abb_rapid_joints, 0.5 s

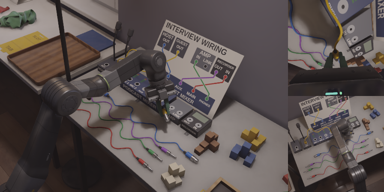R joints 2 42 42 -20 96 -66, 667 -156 85, -1 -35 -94, 88 -44 16, 18. Torso joints 129. Base. Camera -89 -744 974, 56 52 -65, 70 -71 4
MoveAbsJ [1.6,41.7,42.0,-20.5,95.8,-65.6], vmax, fine, tool0;
g_MoveTo 18.1;
Set_torso [128.8];
Set_base [0.0,0.0,0.0];

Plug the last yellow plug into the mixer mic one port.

MoveAbsJ [-1.9,36.7,45.5,-10.4,87.1,-46.9], vmax, fine, tool0;
g_MoveTo 0.1;
Set_base [0.1,-0.2,0.0];
